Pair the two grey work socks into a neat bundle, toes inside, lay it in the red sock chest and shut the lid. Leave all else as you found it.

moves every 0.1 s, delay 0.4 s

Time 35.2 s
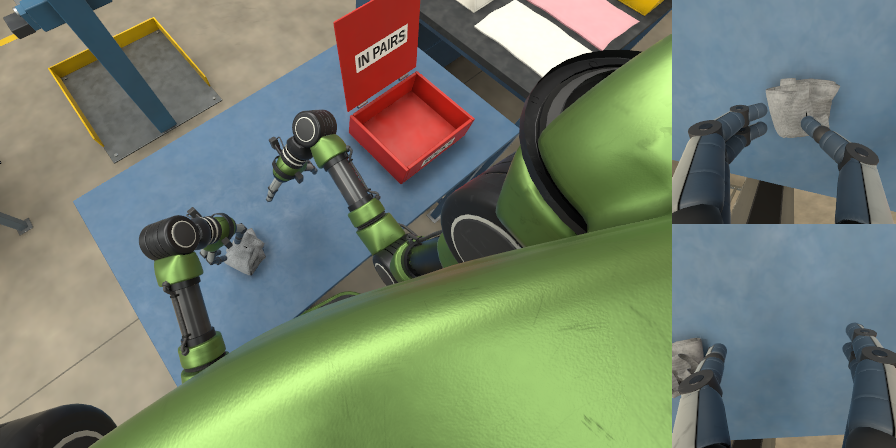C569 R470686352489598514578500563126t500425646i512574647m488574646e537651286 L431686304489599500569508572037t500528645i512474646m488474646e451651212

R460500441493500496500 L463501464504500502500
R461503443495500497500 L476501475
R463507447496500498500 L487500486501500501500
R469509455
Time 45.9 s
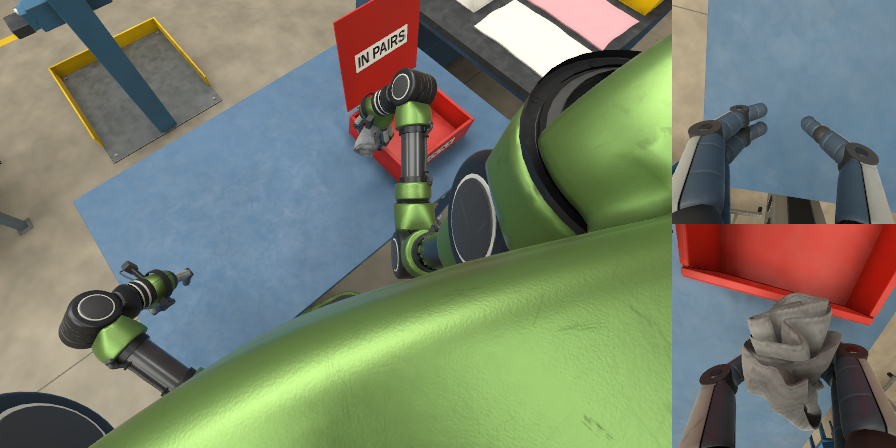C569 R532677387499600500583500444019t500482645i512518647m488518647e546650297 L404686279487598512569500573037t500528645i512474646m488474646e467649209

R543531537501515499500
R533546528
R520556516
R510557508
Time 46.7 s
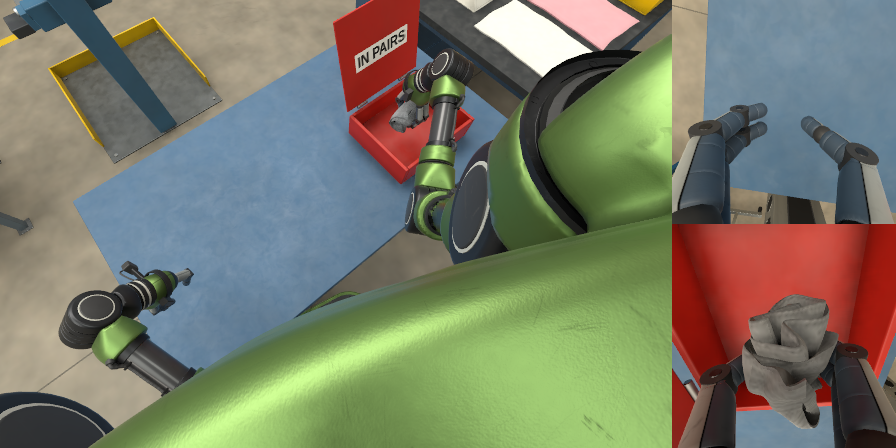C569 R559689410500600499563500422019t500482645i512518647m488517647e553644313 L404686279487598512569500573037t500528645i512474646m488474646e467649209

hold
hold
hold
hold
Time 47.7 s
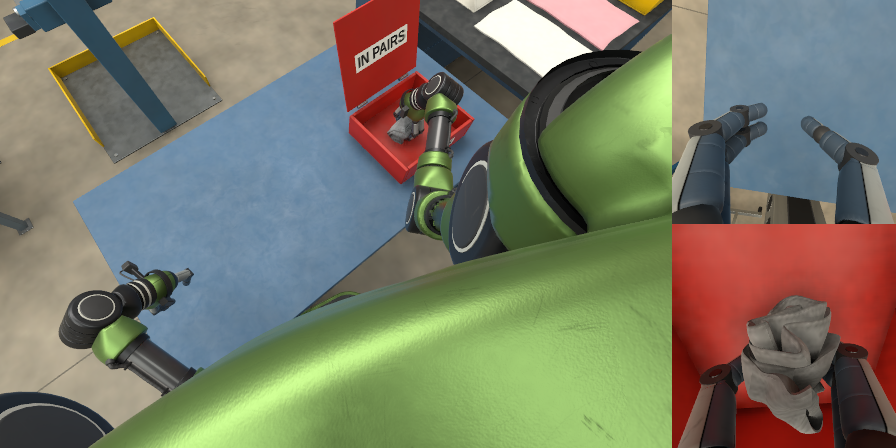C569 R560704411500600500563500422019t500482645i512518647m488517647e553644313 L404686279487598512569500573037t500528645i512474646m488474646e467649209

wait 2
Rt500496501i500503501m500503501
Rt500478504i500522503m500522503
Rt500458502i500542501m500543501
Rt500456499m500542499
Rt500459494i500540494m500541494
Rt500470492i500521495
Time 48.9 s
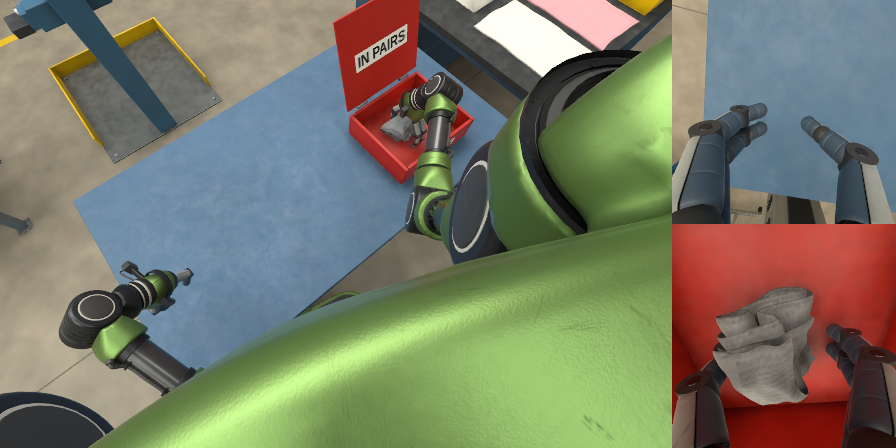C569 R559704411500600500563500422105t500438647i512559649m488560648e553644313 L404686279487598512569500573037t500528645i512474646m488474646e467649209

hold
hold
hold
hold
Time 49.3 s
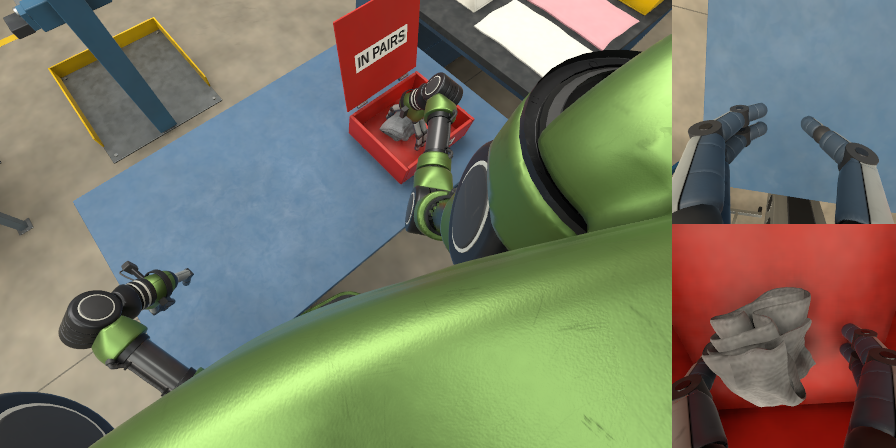C569 R559704411500600500563500422125t500427644i512569646m488569646e553644313 L404686279487598512569500573037t500528645i512474646m488474646e467649209

R500495499
R500489499
R500479499
R500469499
R498459498
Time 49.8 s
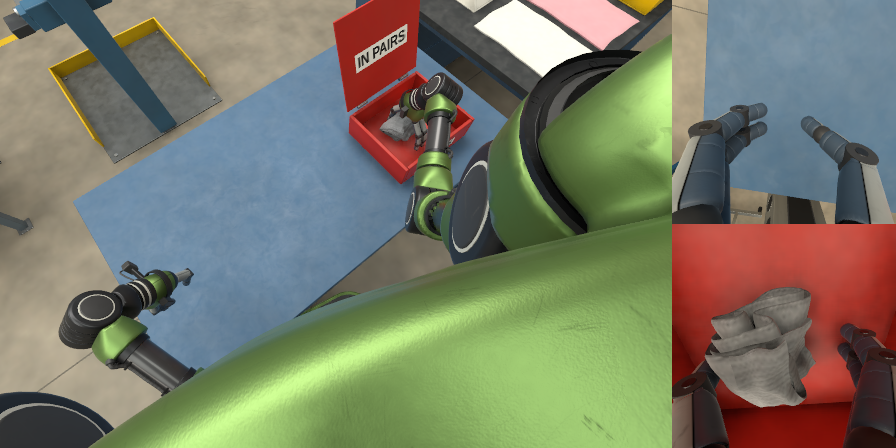C569 R559704411500600500563500422121t500431646i512568646m488568647e553644313 L404686279487598512569500573037t500528645i512474646m488474646e467649209

R496450497
R492443496
R489440495
R487442494
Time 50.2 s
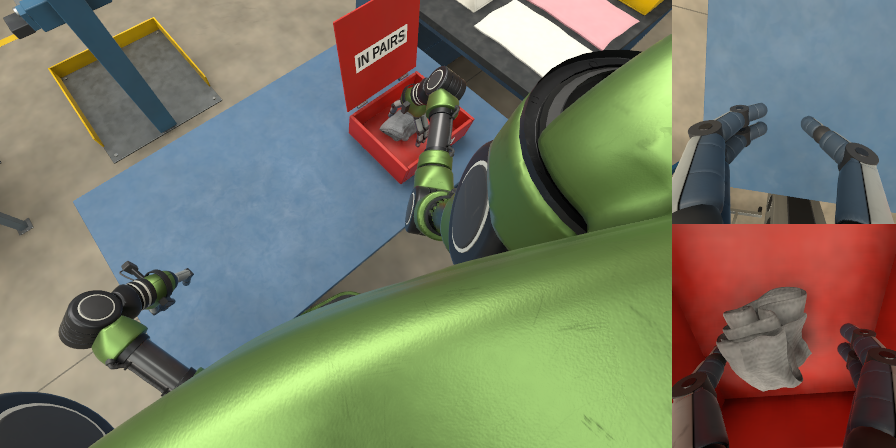C569 R559697411500600500563500422121t500431646i512568646m488568647e553644312 L404686279487598512569500573037t500528645i512474646m488474646e467649209

R487448494
R489460494
R493475496
hold
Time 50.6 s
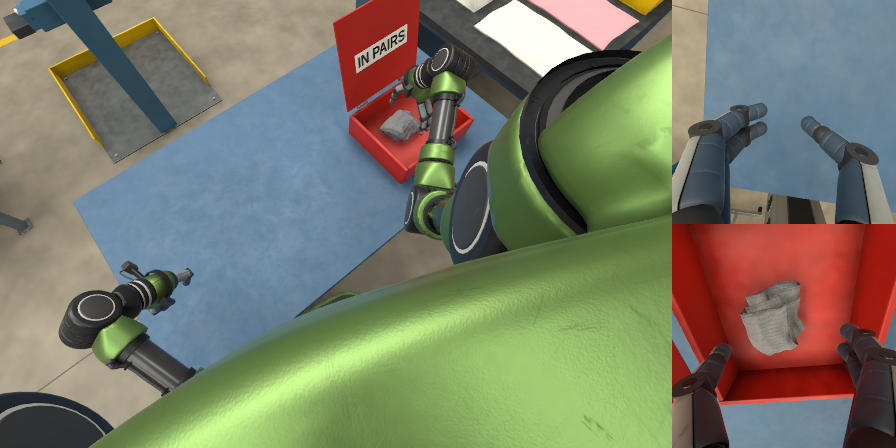C569 R557681410500600501563500422121t500431646i512568647m488568647e552644313 L404686279487598512569500573037t500528645i512474646m488474646e467649209

hold
hold
hold
R495487506501500501500t500504500i500496500m500496500
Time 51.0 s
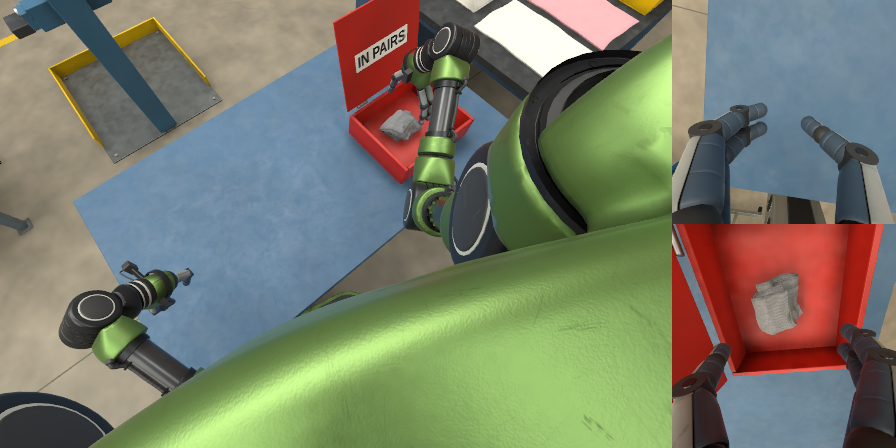C569 R554669409500600500563500422121t500431646i512568647m488568647e552643315 L404686279487598512569500573037t500528645i512474646m488474646e467649209

R491474514502500502500t500512500i500488500m500489500
R485459523503500502500i500488500m500489500
R482450529503500503500t500511500i500488500m500489500
R479444532504500503500t500511500i500488500m500489500
R479441534504500503500t500511500i500488500m500489500
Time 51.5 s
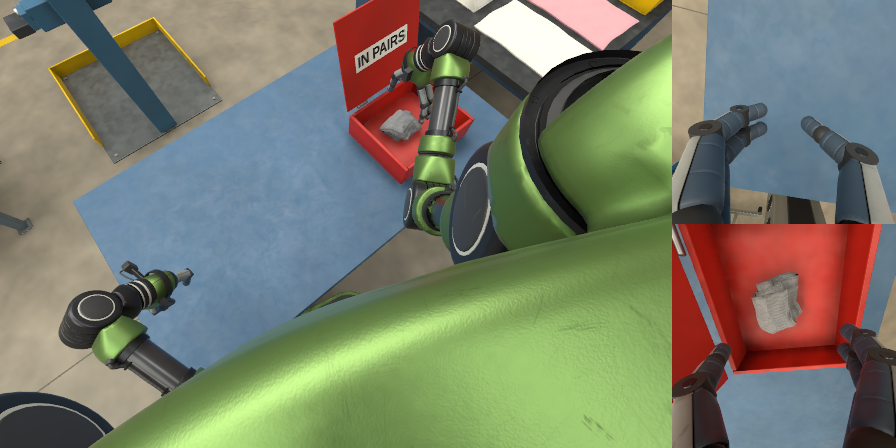C569 R553668410500600501563501422116t500433646i512566647m488566647e551642317 L404686279487598512569500573037t500528645i512474646m488474646e467649209

R479440534504500503500t500511500i500488500m500489500
R478439534504500503500t500511500i500489500m500489500
R478440534504500504500t500504500i500495500m500491500
R478440534505500504500t500504500i500495500m500495500
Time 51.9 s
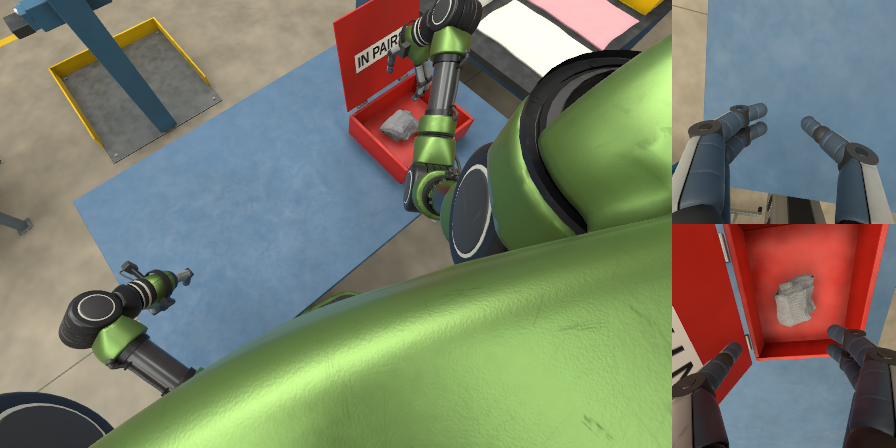C569 R548653419497600504563505422087t500447646i512551647m488552647e551636328 L404686279487598512569500573037t500528645i512474646m488474646e467649209

R476443536505500504500t500503500
R474447538504500503500t500512498i500491499m500493499
R468459543t500503500i500497500m500497500
R462473548501500500500i500501500m500499500
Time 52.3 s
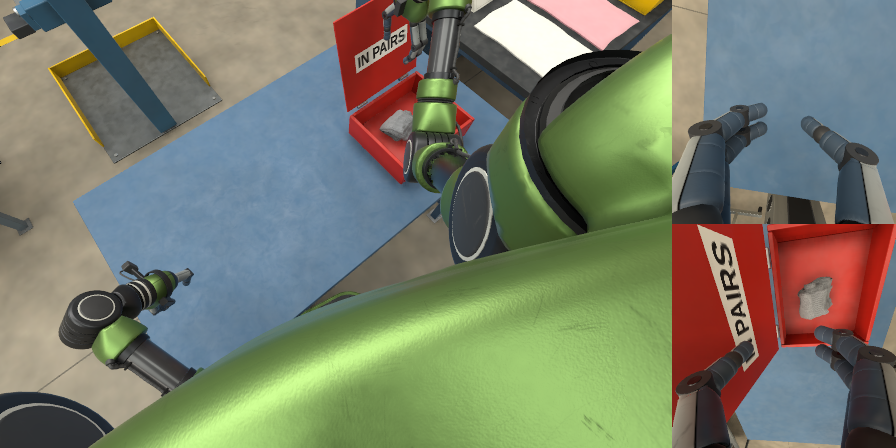C569 R542637429494600507563509423066t500458646i512540647m488541647e550628337 L404686279487598512569500573037t500528645i512474646m488474646e467649209

R458487551500500499500
R456496551499500498500
R461504545498500497500t500499500
R467508537497500497500
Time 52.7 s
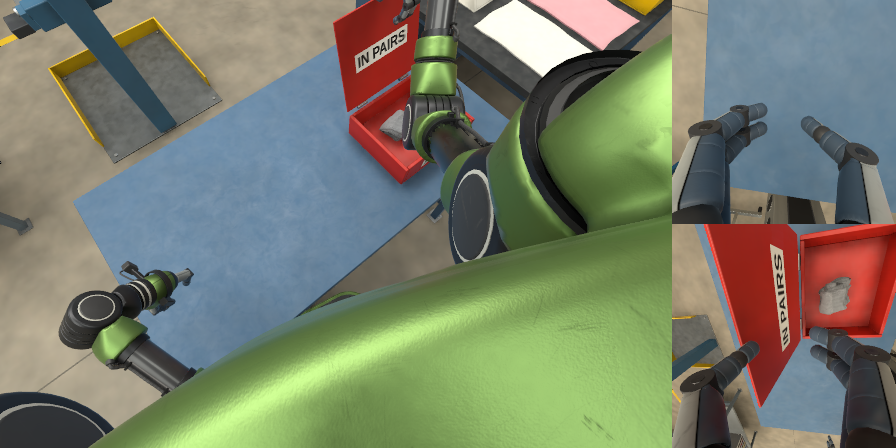C569 R534621441491599511562514423053t500465645i512535646m488536646e548616349 L404686279487598512569500573037t500528645i512474646m488474646e467649209

R479507524498500497500
R489504512
hold
hold
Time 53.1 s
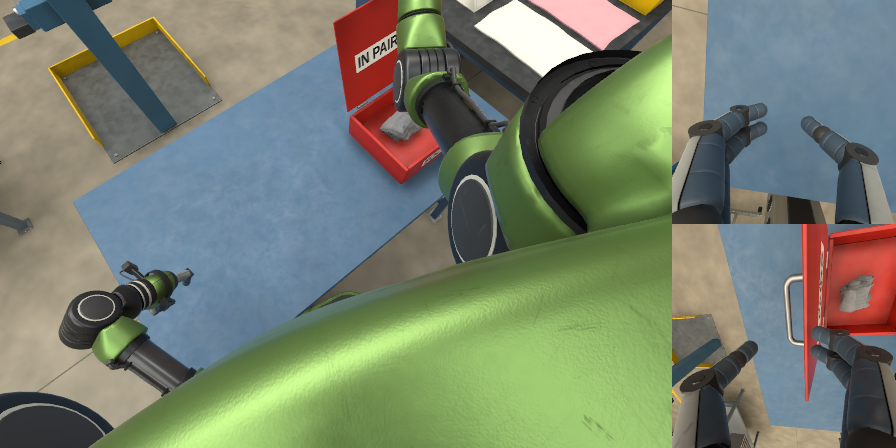C569 R520619459493599508563511423059t500462646i512538646m488537647e539595361 L404686279487598512569500573037t500528645i512474646m488474646e467649208

hold
hold
R501509496497500497500
R503519493493500494500
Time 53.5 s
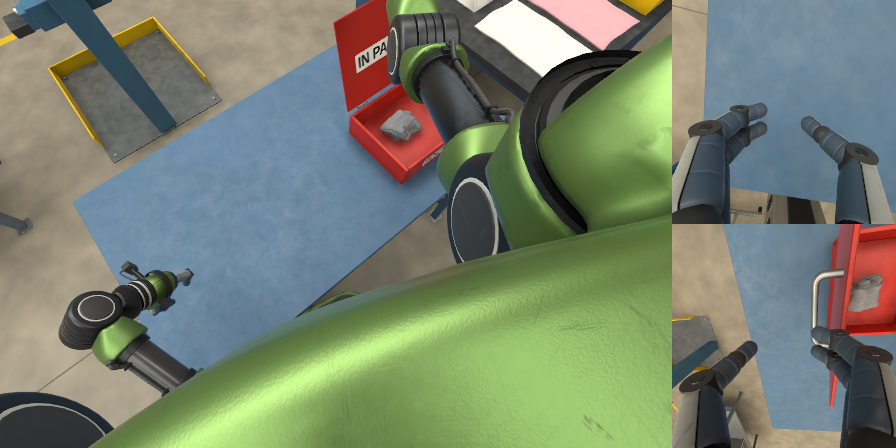C569 R516620463495600507563509423059t500461646i512538646m488537647e537590363 L404686279487598512569500573037t500528645i512474646m488474646e467649208

R507525489490500492500
R511526485488500491500
R515521479489500491500
R519517475490500491500
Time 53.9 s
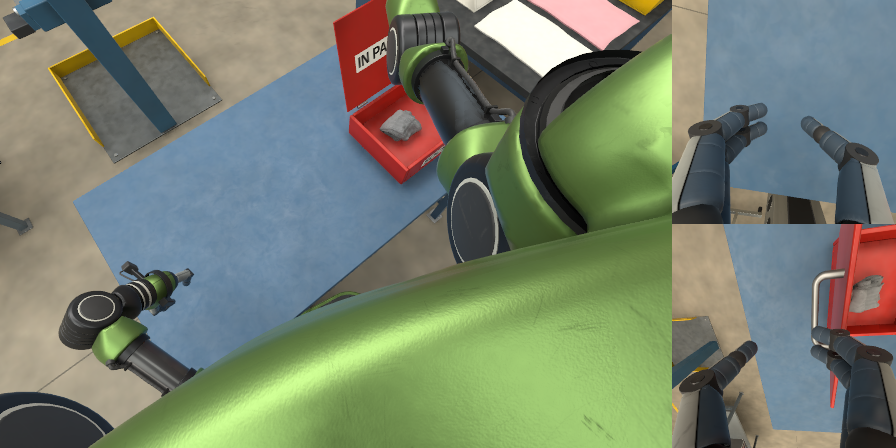C569 R516621463495600506563508423059t500461646i512538646m488537647e537590363 L404686279487598512569500573037t500528645i512474646m488474646e467649208

R522518470491500493500
R524515471493500495500m500501500
R524508471496500497500
R525508469499500499500
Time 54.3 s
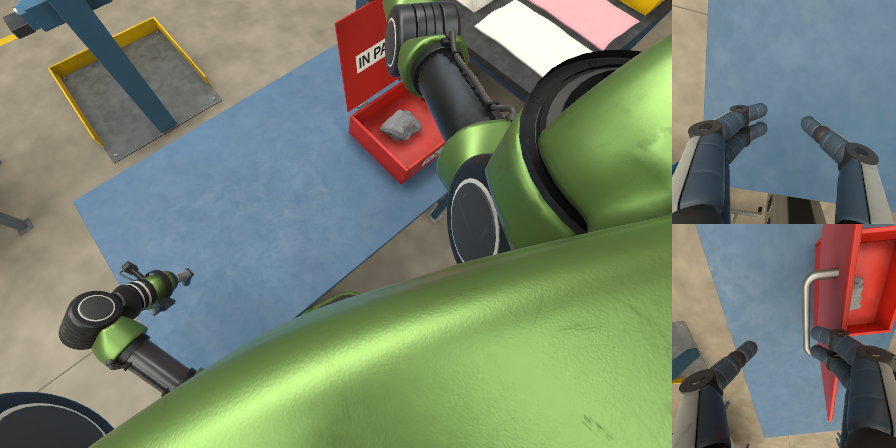C569 R519627460504600495563494423059t500461646i512537646m488537647e536586364 L404686279487598512569500573037t500528645i512474646m488474646e467649209

R527505466504500503500
R529501463509500507500
R534500457512500510500
R538502451515500513500
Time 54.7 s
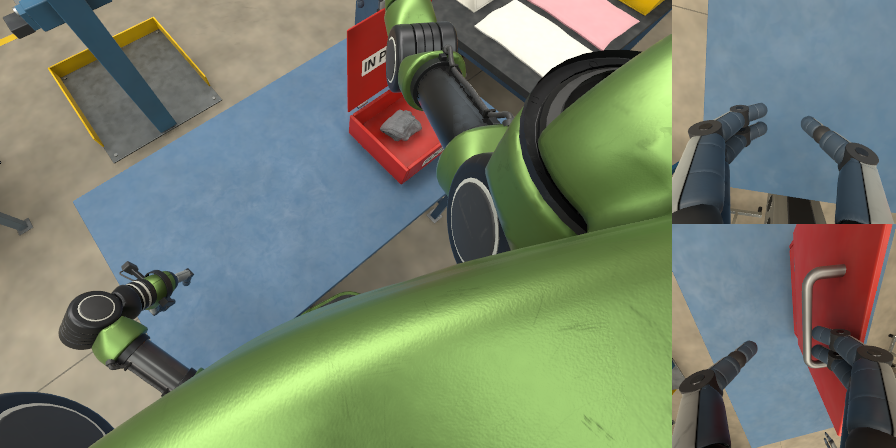C569 R527633450511598487562482424060t500461646i512538646m488538647e539598359 L404686279487598512569500573037t500528645i512474646m488474646e467649208

R541507447516500514500
R542512446517500514500
R541518447517500514500
R539523449517500514500
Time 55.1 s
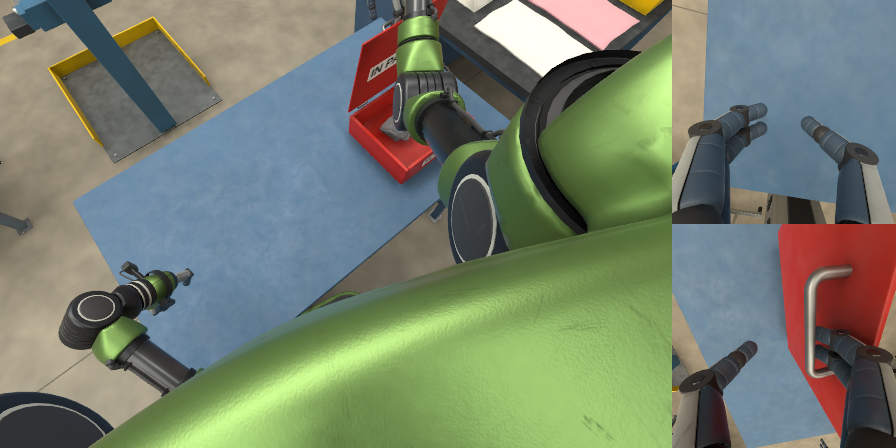C569 R535634441506600494563492423060t500461646i512538646m488538647e544612352 L404686279487598512569500573037t500528645i512474646m488474646e467649208

R537529451517500515500
R535534454517500515500i500499500
R533540457517500515500
R531545460517500514500
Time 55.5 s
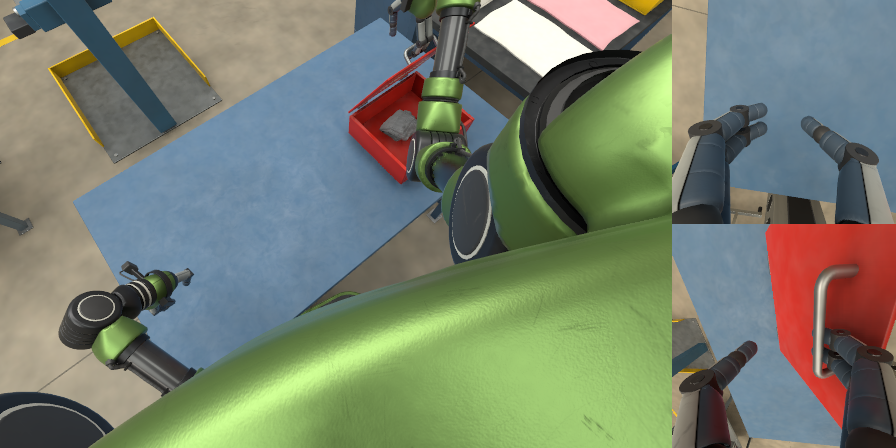C569 R547637426491599512562515423060t500461646i512539647m488538647e553631333 L404686279487598512569500573037t500528645i512474646m488474646e467649209

R527548464517500514500m500499500
R524550469517500514500i500498500
R519548475515500513500
R515544480513500511500
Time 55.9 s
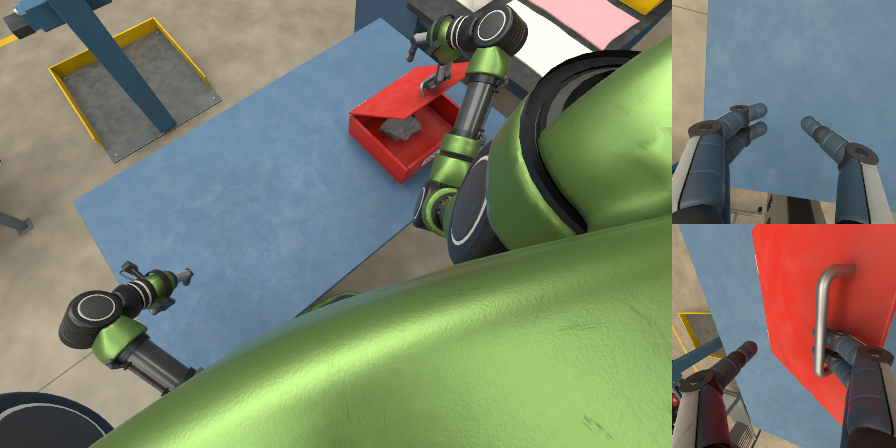C569 R558647412476592530558538428061t500461646i512539647m488539647e557644311 L404686279487598512569500573037t500528645i512474646m488474646e467649209

R511536485511501509500
R508529488509501507500i500497500
R505520491507501505500m500498500
R504513493505500504500
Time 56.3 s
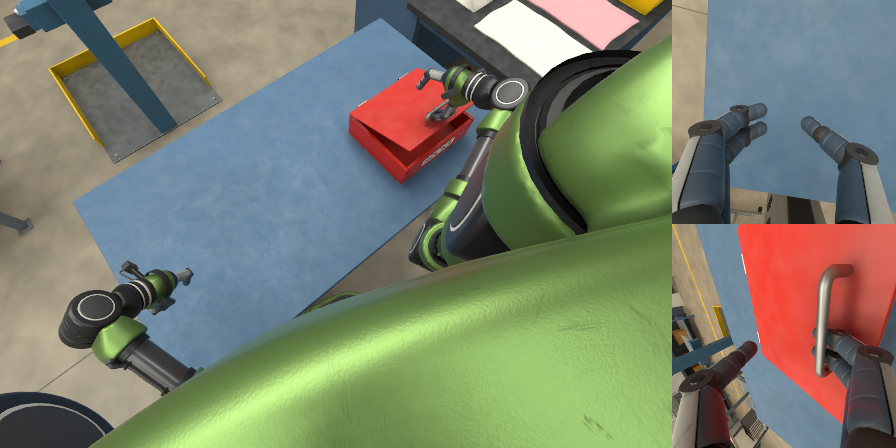C569 R566663403463581545551559437061t500461646i512539647m488539647e555650293 L404686279487598512569500573037t500528645i512474646m488474646e467649209

R502508495
R501505497
R501503498
R500503498m500499499
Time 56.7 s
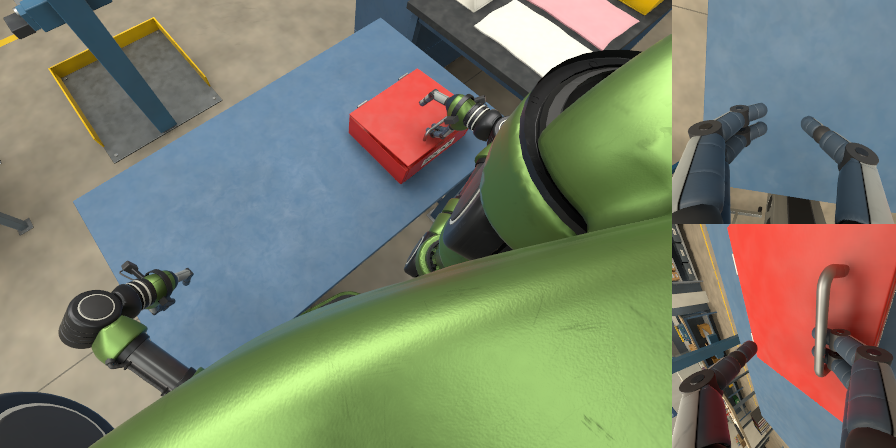C569 R569673399456571555545570445060t500461646i512538647m488538647e553651287 L404686279487598512569500573037t500528645i512474646m488474646e467649209

R500502499
R500502499
R500502499
R500503498
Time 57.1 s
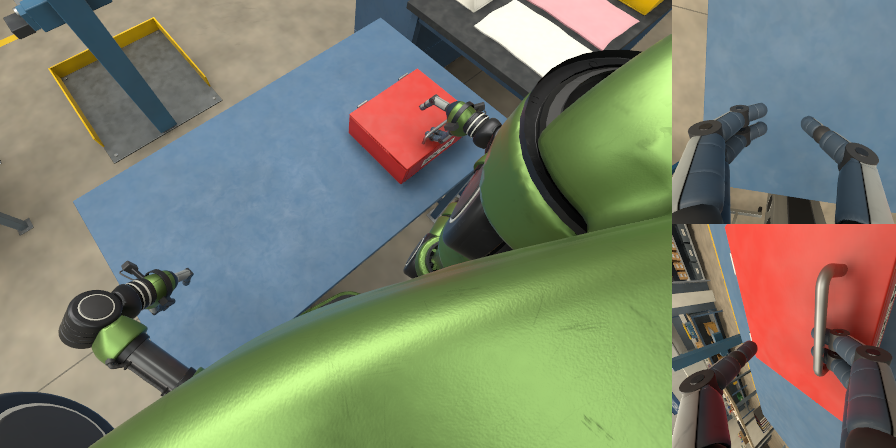C569 R569675398454569556544572446060t500461646i512538647m488538647e553651287 L404686279487598512569500573037t500528645i512474646m488474646e467649209

Ri500501500m500501501
hold
R500500499
hold
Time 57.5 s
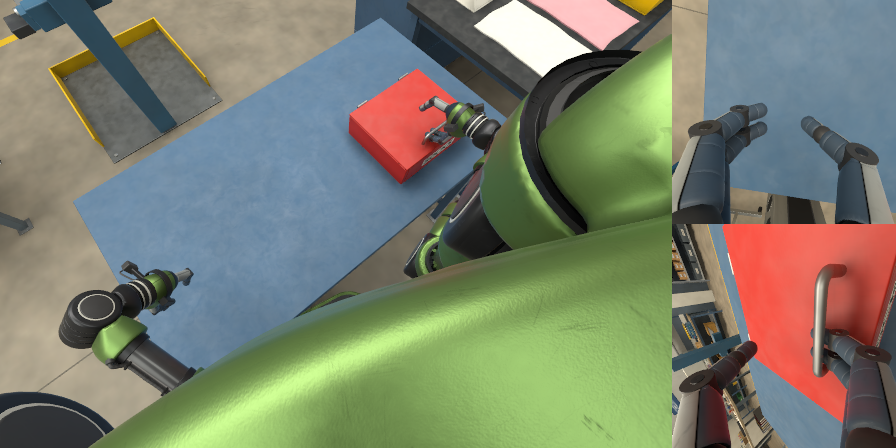C569 R569676399455569556544572446059t500461646i512537647m488537646e553651287 L404686279487598512569500573037t500528645i512474646m488474646e467649209

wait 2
R506498491
R512496484
R518486476500500499500
R522475472499500498500
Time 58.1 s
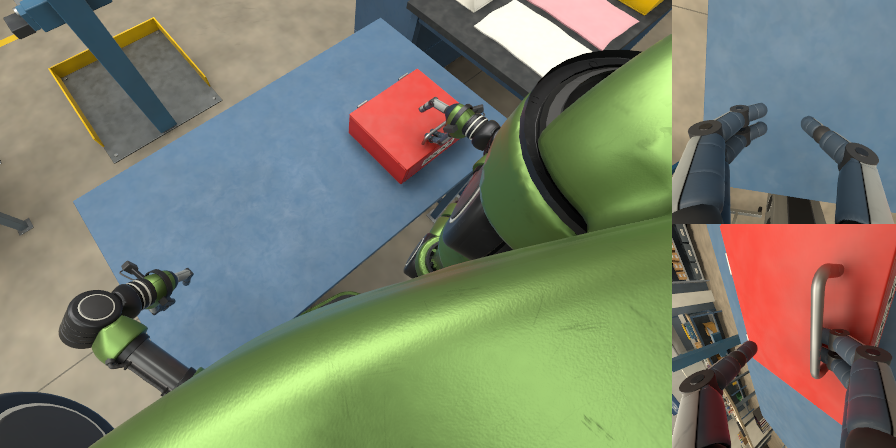C569 R569677398455570556544572446060t500461646i512537647m488538647e553651287 L404686279487598512569500573037t500528645i512474646m488474646e467649209

R522465471497500498500
R522461472496500497500
R519462475496500497500
R516467479
